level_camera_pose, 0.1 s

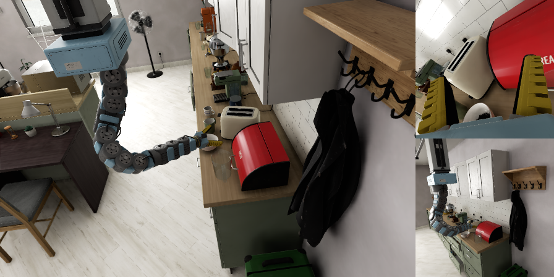R -51 890 1159, 78 20 59, 47 43 -77, 92. Base. Camera 2041, -7 62 78, 99 11 0
R487723540578520559547543423092 B500500500

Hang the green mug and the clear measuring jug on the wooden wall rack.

R483725548579521558548539421092
